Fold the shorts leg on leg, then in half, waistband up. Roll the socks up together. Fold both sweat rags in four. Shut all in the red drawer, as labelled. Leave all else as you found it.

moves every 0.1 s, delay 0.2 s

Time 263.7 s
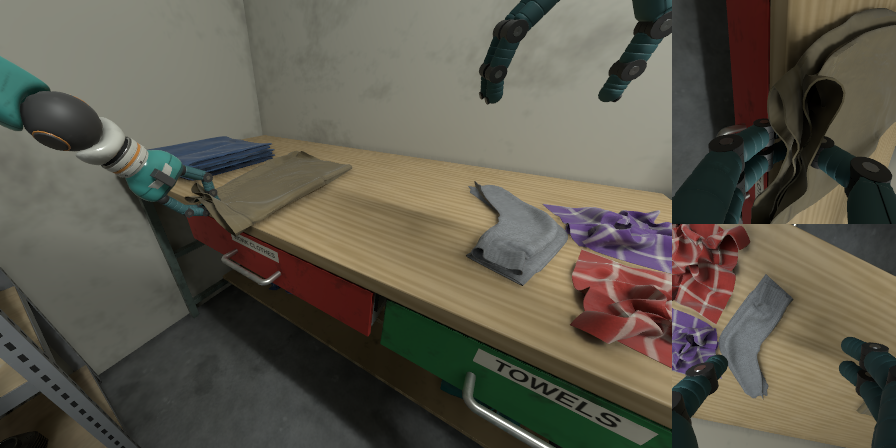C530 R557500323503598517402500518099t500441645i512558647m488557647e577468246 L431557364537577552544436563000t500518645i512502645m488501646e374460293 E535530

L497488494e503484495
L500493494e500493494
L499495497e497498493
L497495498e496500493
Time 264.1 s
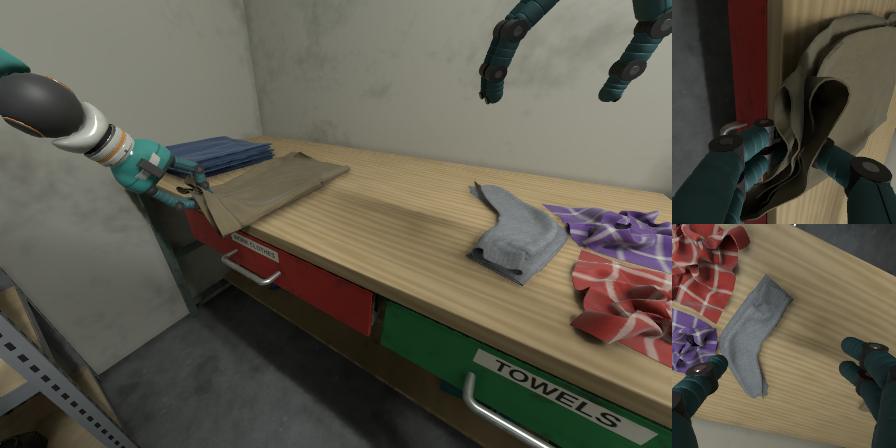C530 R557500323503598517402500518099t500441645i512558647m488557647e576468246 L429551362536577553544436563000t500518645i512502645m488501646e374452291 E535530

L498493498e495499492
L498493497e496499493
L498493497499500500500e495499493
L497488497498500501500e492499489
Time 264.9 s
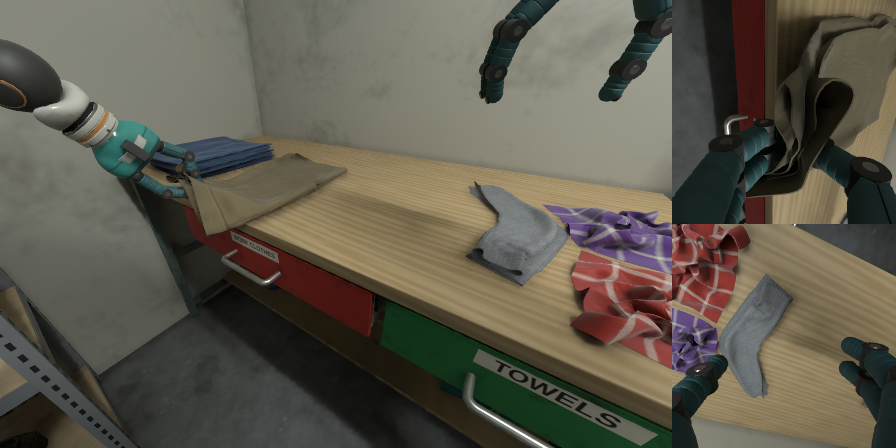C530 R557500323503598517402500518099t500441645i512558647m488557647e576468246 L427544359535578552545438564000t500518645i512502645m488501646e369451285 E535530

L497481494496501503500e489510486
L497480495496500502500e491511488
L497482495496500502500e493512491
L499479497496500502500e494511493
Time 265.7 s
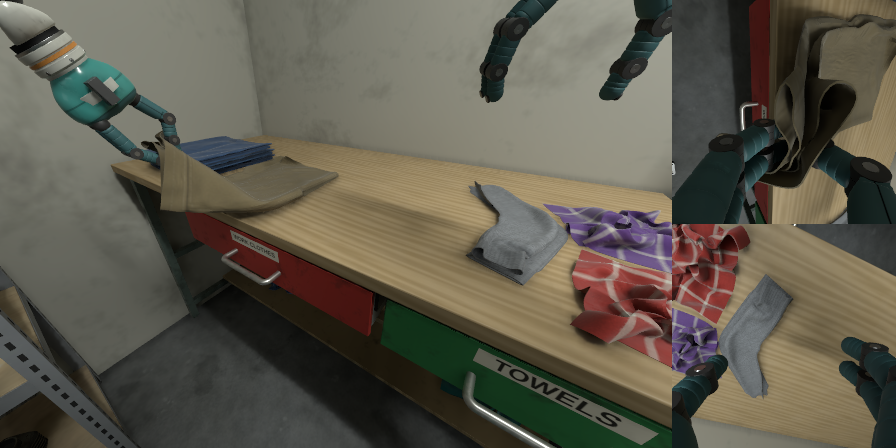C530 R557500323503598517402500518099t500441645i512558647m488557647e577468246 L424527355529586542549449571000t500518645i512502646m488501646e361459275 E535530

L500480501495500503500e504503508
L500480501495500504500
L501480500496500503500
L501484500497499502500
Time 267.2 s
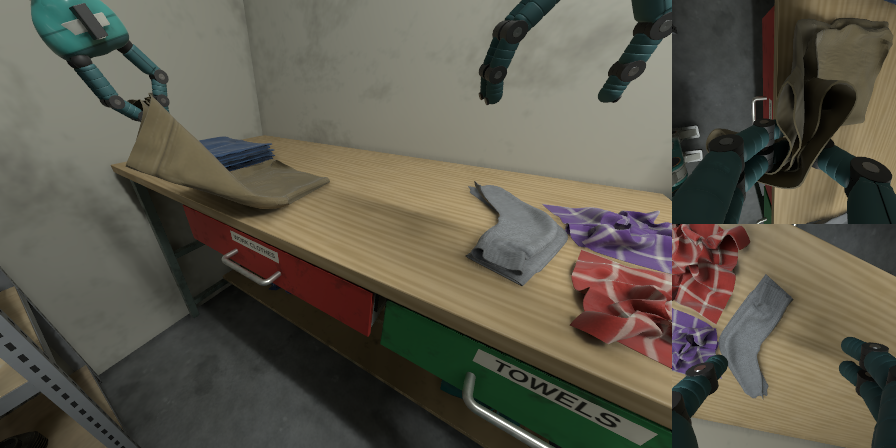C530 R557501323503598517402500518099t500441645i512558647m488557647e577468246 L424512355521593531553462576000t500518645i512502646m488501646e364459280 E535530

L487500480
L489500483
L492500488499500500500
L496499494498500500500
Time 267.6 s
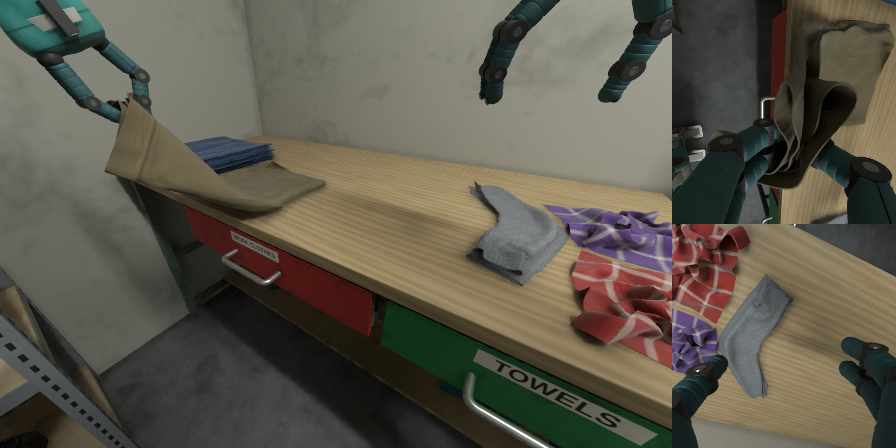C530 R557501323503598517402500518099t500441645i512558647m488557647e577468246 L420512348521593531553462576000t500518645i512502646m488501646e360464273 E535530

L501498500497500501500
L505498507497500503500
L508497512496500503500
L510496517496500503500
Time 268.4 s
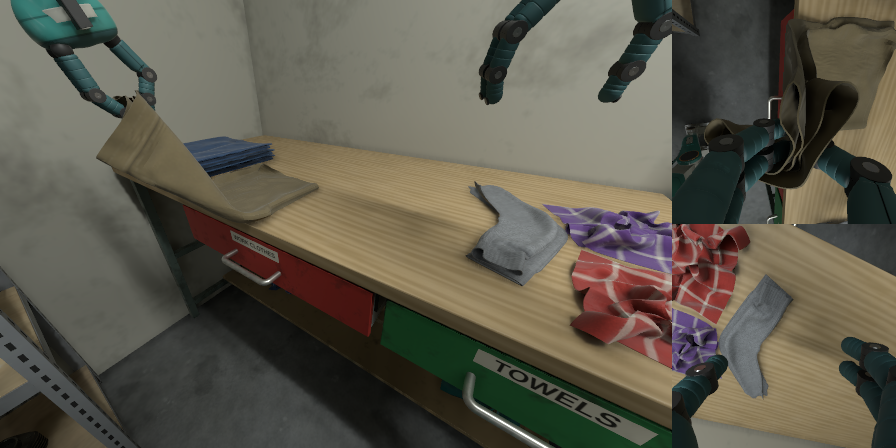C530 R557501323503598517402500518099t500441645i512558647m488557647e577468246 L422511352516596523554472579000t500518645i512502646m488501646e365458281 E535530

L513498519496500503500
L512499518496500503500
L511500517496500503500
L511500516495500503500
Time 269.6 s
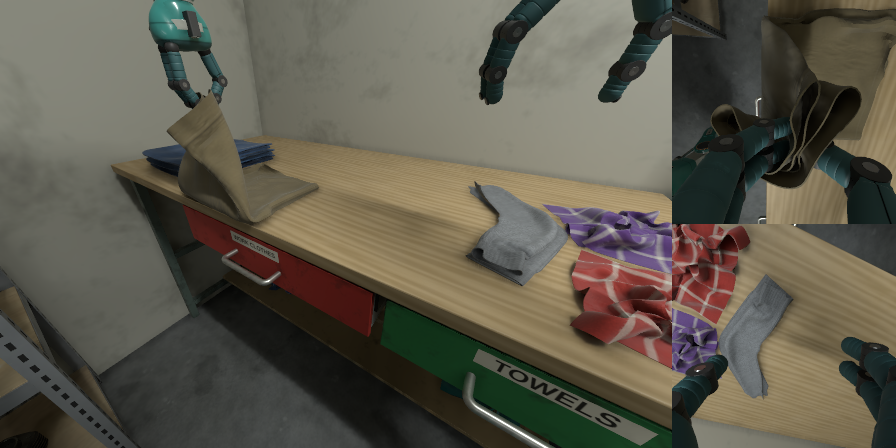C530 R557501323503598517402500518099t500441645i512558647m488557647e577468246 L438510376502600502556497583000t500517645i512502646m488501646e410437308 E535530

hold
hold
hold
hold
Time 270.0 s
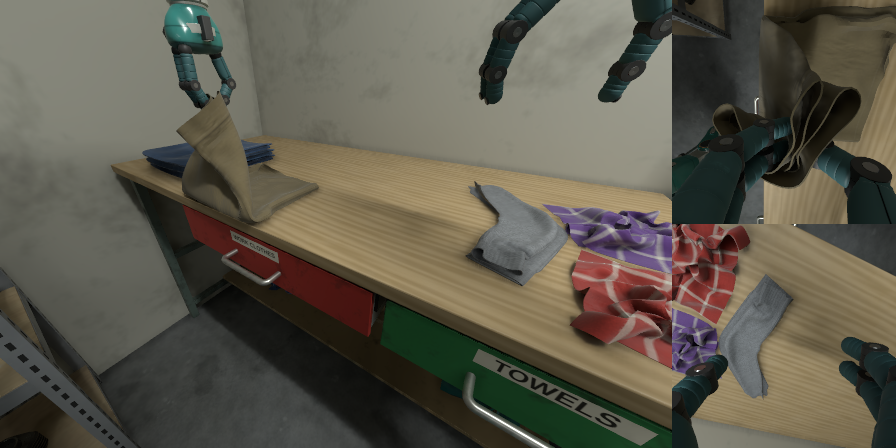C530 R557500323503598517402500518099t500441645i512558647m488557647e576468246 L439511378500600500557500582000t500517645i512502646m488501646e413438309 E535530

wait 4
L500499499
L499499498 B502500500
L498500497 B504500500
L498500497 B505500500
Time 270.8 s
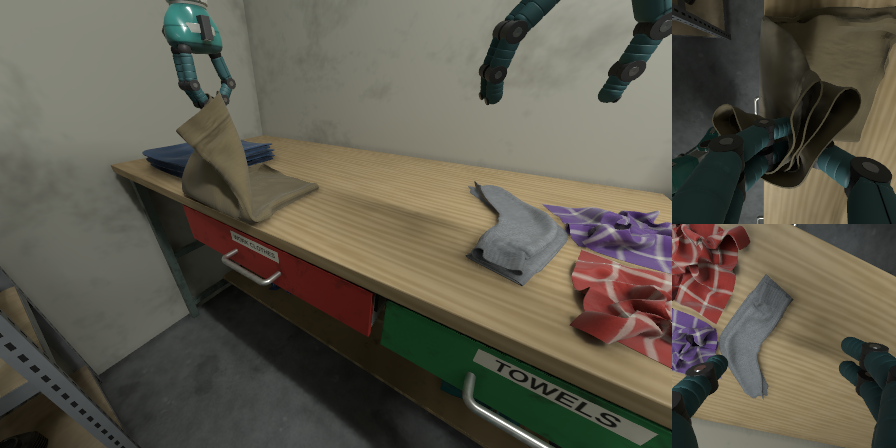C530 R557501323503598517402500518099t500441645i512558647m488557647e577468246 L439511378500600500556500583000t500517645i512502646m488501646e412438309 E535530

L498500496 B506500500
L496499494 B507500500
L495499494 B508500501
L496500493 B509500501
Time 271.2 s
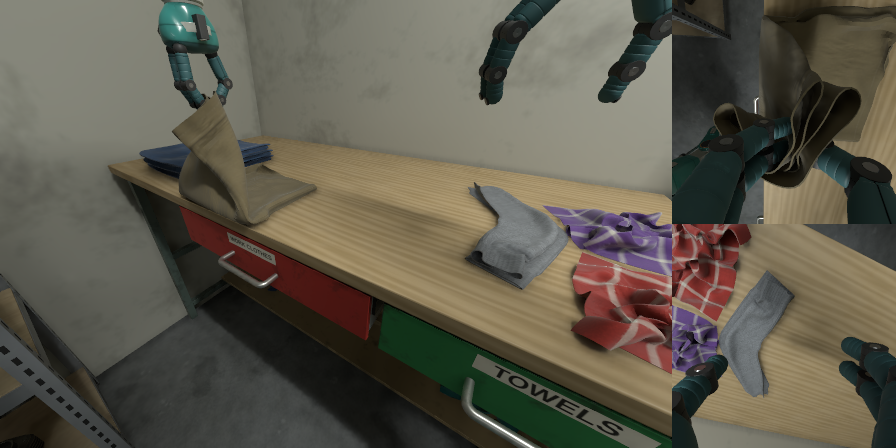C530 R559499325503598517402500518099t500441645i512558647m488557647e578467248 L439509377500600500556500583000t500517645i512502646m488501646e411436309 E535530

L495500492 B510500500
L494500491 B512500500
L494500490 B513500500
L493500490 B513500501
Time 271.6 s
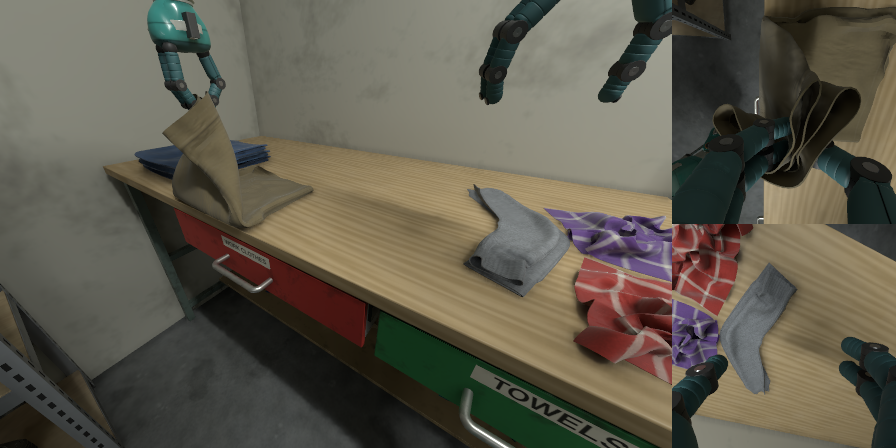C531 R557499327503598517401500517099t500441645i512558647m488557647e577467250 L434509374500600500555500583000t500517645i512502646m488501646e405435307 E535530

L493500490 B514500501
L492499489 B515500500
L492500488 B515500500
L492500487 B516501500
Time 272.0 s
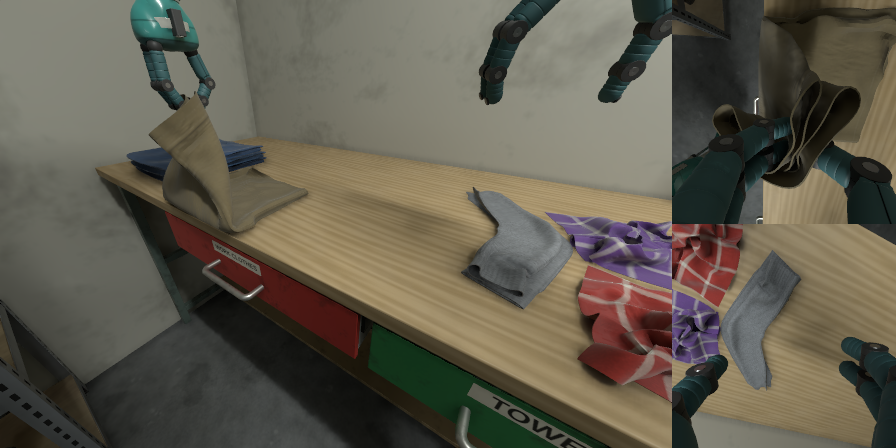C529 R560500326503598517402500518099t500441645i512558647m488557647e579468249 L435510371500600500556500583000t500517645i512502646m488501646e402435305 E535530

L491499487 B516501501
L491500488499501500500 B517500501
L492500487 B517500501
L493499486 B517500500
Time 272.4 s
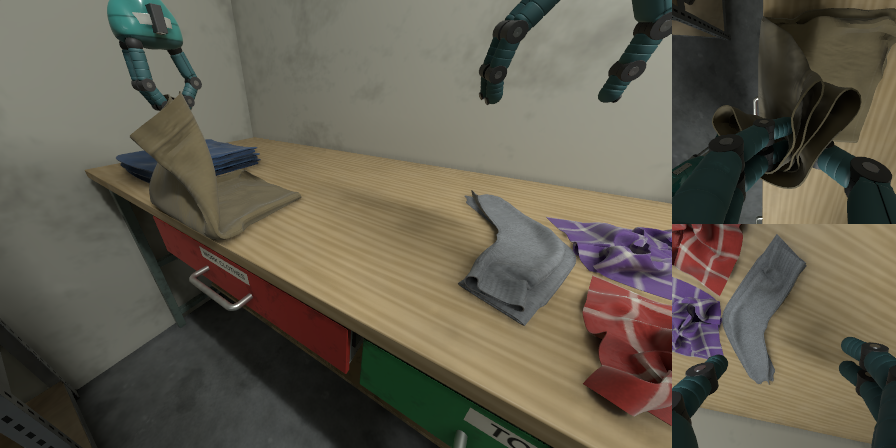C529 R560498327503598517401500517099t500441645i512558647m488557647e580466249 L431508364500600500556500583000t500517645i512502646m488501646e395435301 E535530

L492500487 B516500500
L491500487 B516500500
L491500487 B516500501
L492500488 B516500501
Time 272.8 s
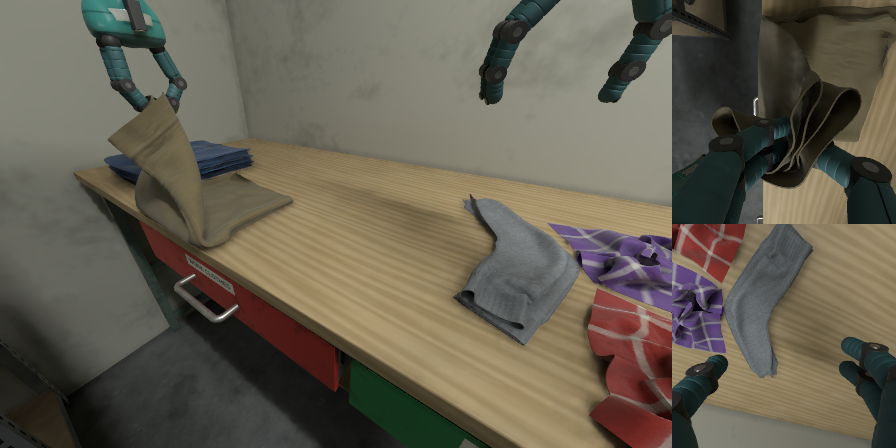C530 R560500325503598517401500517099t500441645i512558647m488557647e580468248 L427510357500600499556500583000t500517645i512502646m488501646e387440295 E535530

L492500488 B516500501
L492499488 B516500500
L493500489 B515500500
L494500490 B513500500
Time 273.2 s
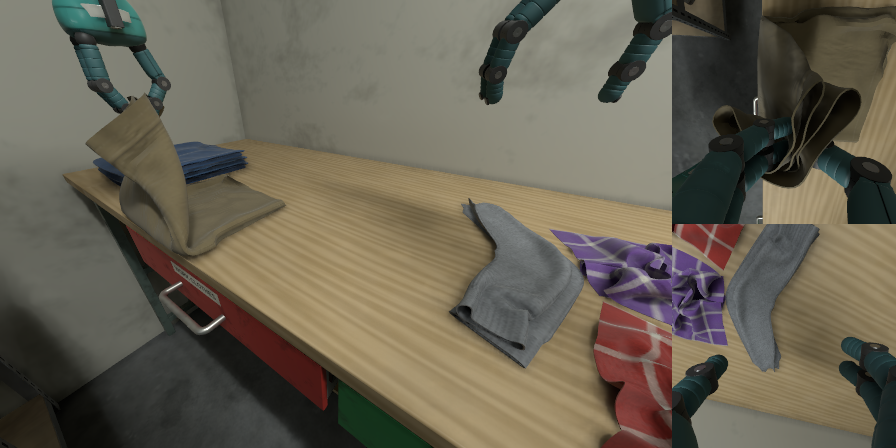C530 R559501324503598517402500518099t500441645i512558647m488557647e578469246 L424511352500600500558500582000t500517645i512502646m488501646e379447293 E535530

L493500490 B512500501
L493499490 B512500501
L494499491 B511500500
L496500492 B510501500
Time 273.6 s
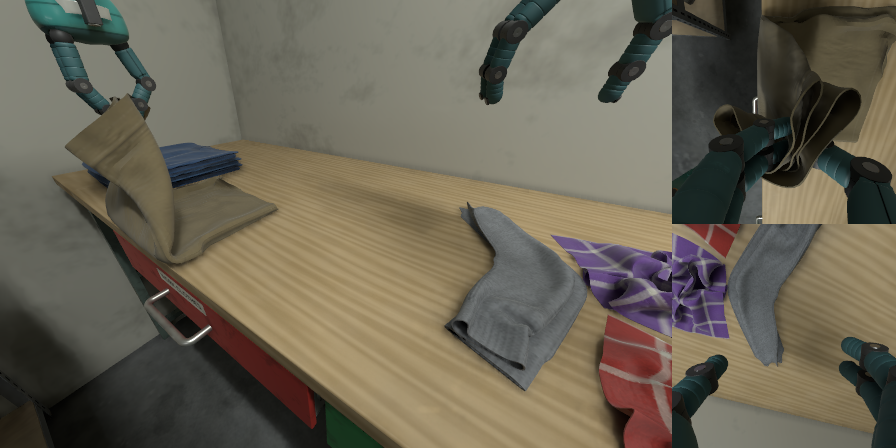C530 R558500323503598517402500518099t500441645i512558647m488557647e577468245 L419510346500600500557500582000t500517645i512502646m488501646e372451288 E535530

L496500493 B509501500
L495500494 B507500500
L497500495 B506500500
L498499496 B505500501
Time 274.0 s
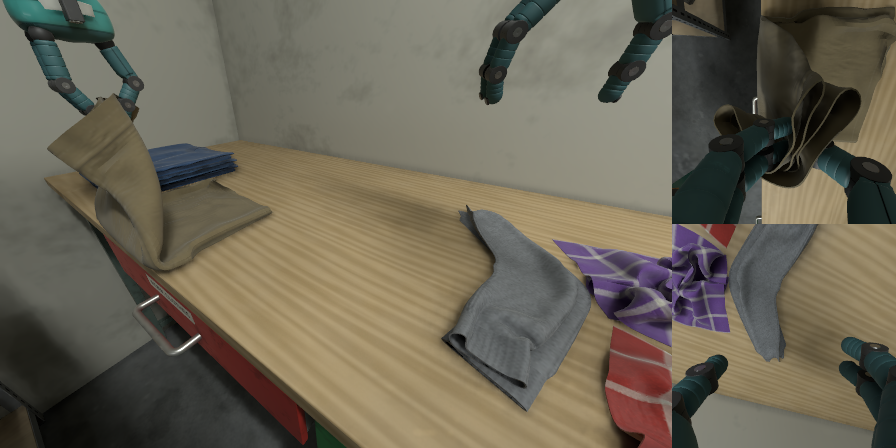C530 R558501325503598517401500517099t500441645i512558647m488557647e578468247 L417511343500600499556500583000t500517645i512502646m488501646e370456285 E535530

L498499497 B504500501
hold
L499500499
hold
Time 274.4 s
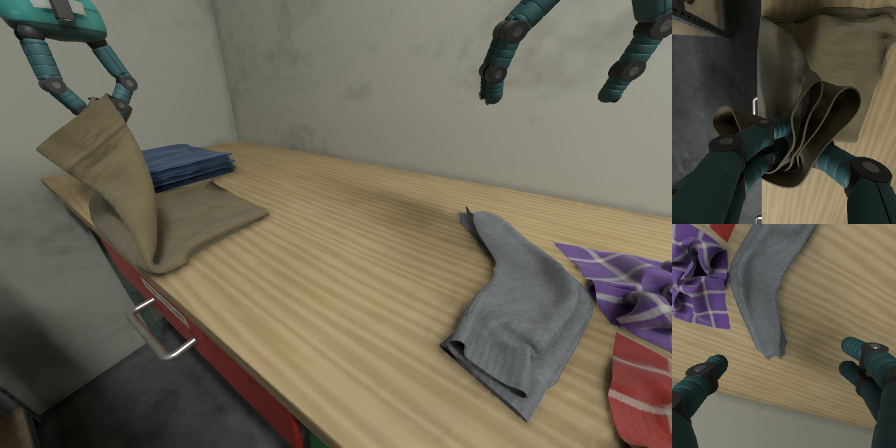C530 R559497328503598517402500518099t500441645i512558647m488557647e579465251 L417507346500600499557500582000t500517645i512502646m488501646e370454289 E535530

hold
hold
hold
hold
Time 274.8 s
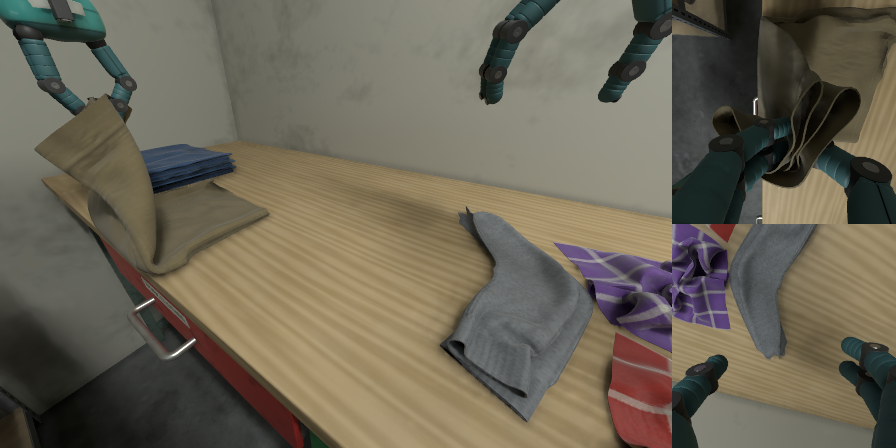C530 R559497328503598517402500518099t500441645i512558647m488557647e579465251 L417507346500600499557500582000t500517645i512502646m488501646e370455289 E535530

hold
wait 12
Le499505500
Le499512502
Le499517503
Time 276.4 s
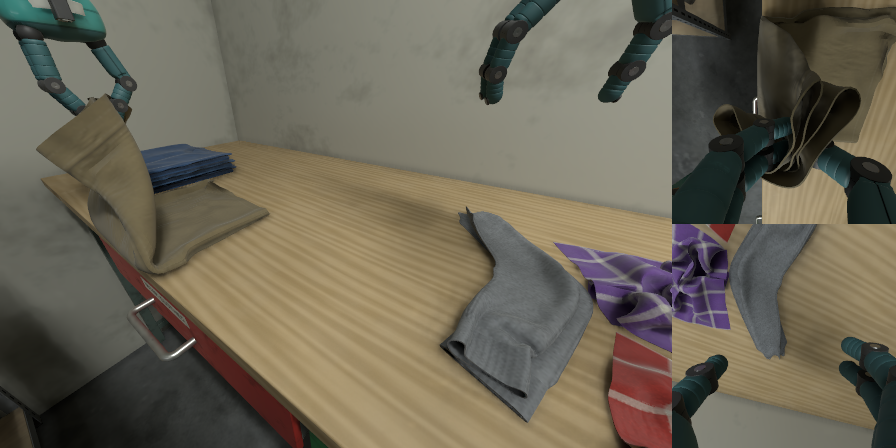C530 R559497328503598517402500518099t500441645i512558647m488557647e579465251 L417507346500600499557500582000t500517645i512502646m488501646e370455289 E535530

L500499500e500518504
Le500517503
Le501517504
Le501519504
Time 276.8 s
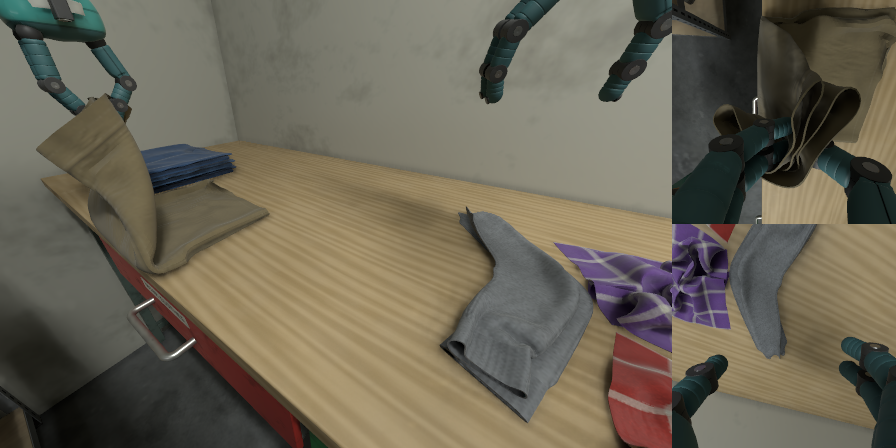C530 R559497328503598517402500518099t500441645i512558647m488557647e579465251 L417507346501600499557500582000t500517645i512502646m488501646e370461290 E535530

L501500501500499500500e502514505
L504503504499497501500e503503506
L507505508499494501500
L511507512499492501500
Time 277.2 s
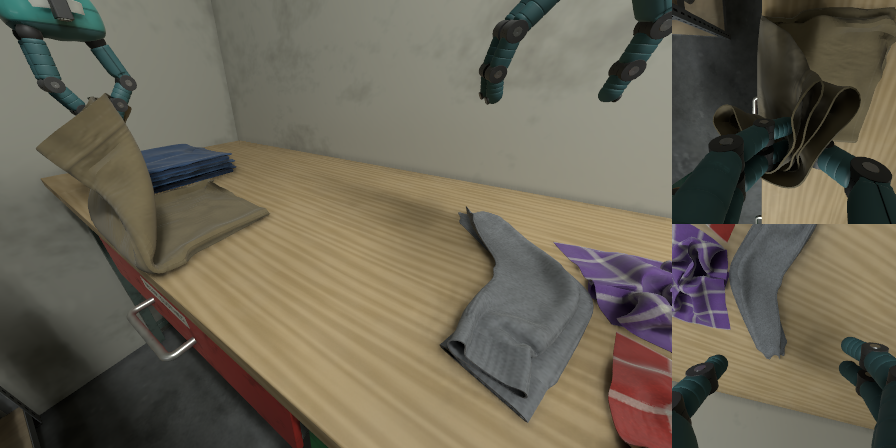C530 R559497328503598517402500518099t500441645i512558647m488557647e579465251 L417508346500600499556501583000t500517645i512502646m488501646e371468292 E535530

L512509513498491501500
L511510513498490501500e512481513
Re498498499 L511510513498490501500e513486513
L511511513498490501500
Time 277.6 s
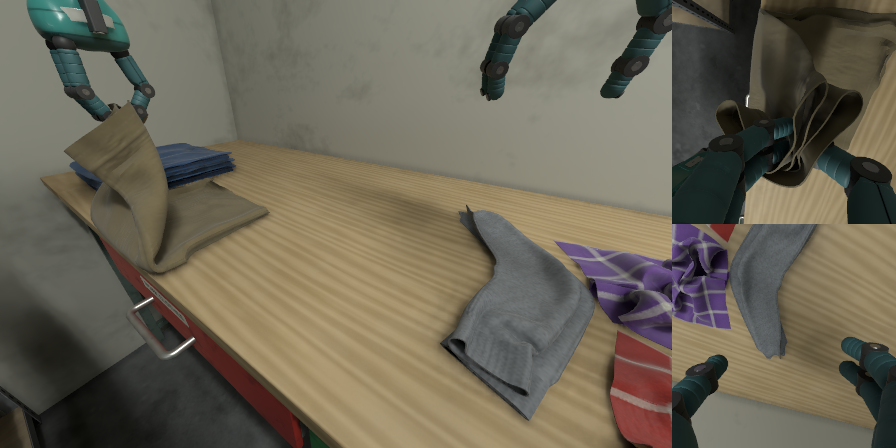C530 R559496328503598517402500518099t500441645i512558647m488557647e580465251 L422510351499600496546504589000t500517645i512502646m488501646e375459297 E535530

L510510513499490500500
L510515511498490501500
L511513512498492501500
L511512511497495501500
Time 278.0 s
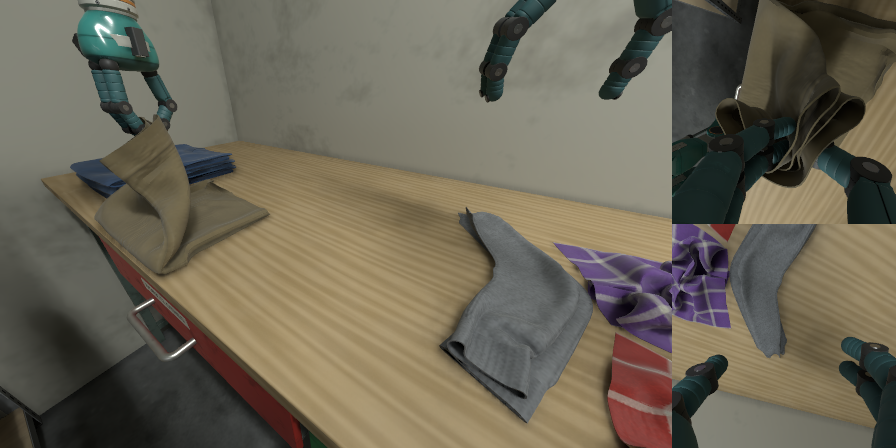C530 R559497328503598517402500518099t500441645i512558647m488557647e579465251 L426516356498600493534507594000t500517645i512502645m488501646e379461302 E535530

L511514510496498501500
L511514510496500502500
L510515510495500502500
L510515510495500501500
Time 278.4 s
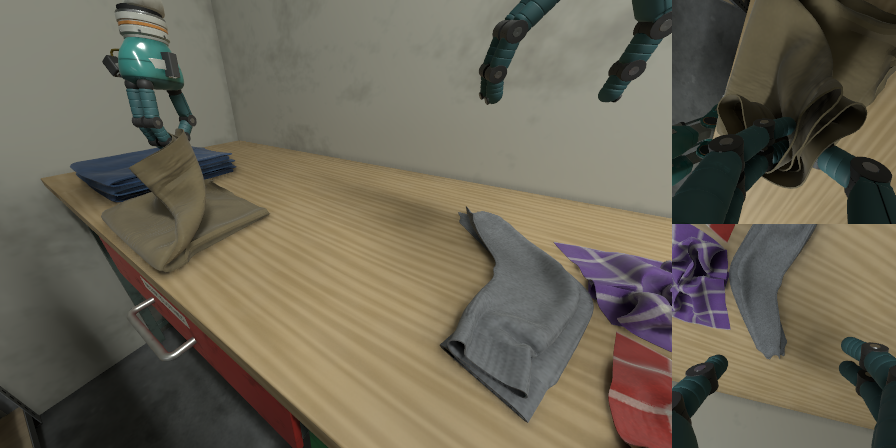C530 R559497328503598517402500518099t500441645i512558647m488557647e579465251 L431521361497599488526512596000t500517645i512502645m488501646e386470309 E535530

L510515510495500501500e520508513
L509516509495500502500e519503512
L508515508496500501500e517502510
L507512505497500501500e513502507
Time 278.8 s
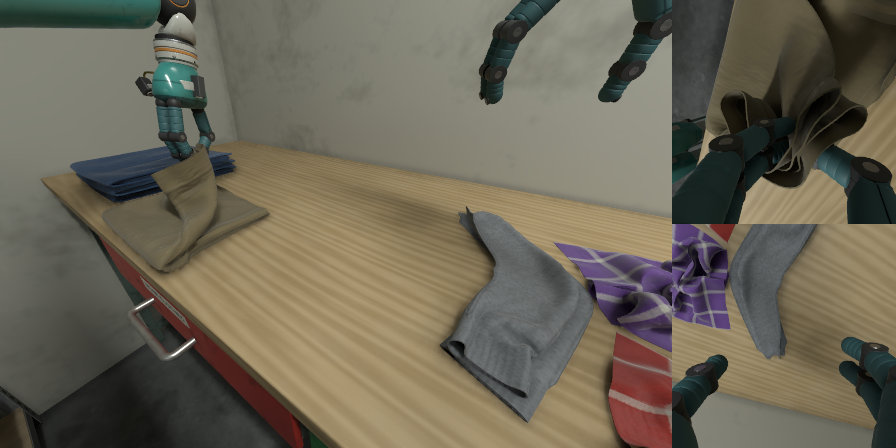C530 R559497328503598517402500518099t500441645i512558647m488557647e579465251 L435528365495598480525521594000t500517645i512502645m488501646e395476315 E535530

L504506504e509500505
hold
L500500500500500500500
hold
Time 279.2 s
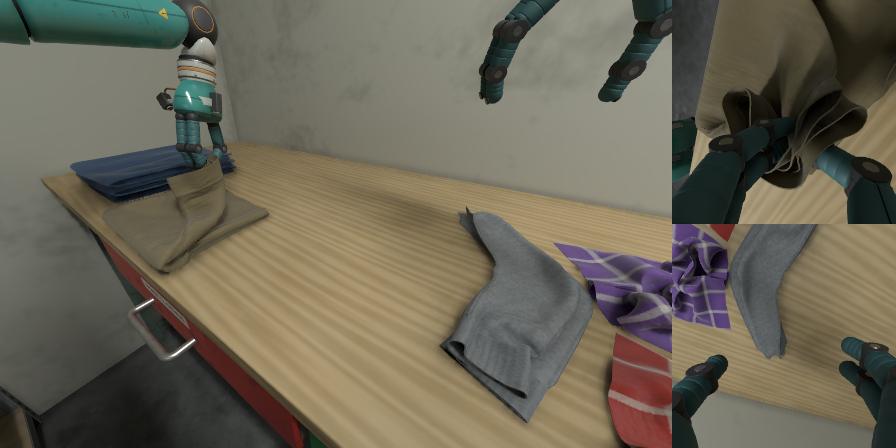C530 R559497328503598517402500518099t500441645i512558647m488557647e579465251 L438533367493597475525526593000t500517645i512502646m488501646e401477319 E535530

L500501500
hold
hold
hold
